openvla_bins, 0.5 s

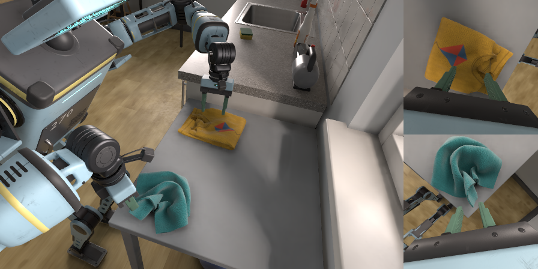R -180 159 616, 9 64 76, 62 57 -55, 36. L 44 -93 928, -10 82 56, -98 -17 8, 65. Base. Camera 1437, 8 -74 -67

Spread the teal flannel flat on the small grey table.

128 128 128 128 128 128 84 103 134 102 122 121 125 139 128 128 128
